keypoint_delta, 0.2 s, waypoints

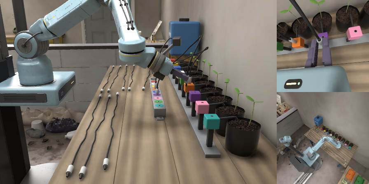R 149 205 777, 88 48 -1, -1 0 -100, 11. Base. Camera 359, 0 31 95, 100 1 0

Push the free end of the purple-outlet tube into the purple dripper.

R525509499500499489500499512 B500500500
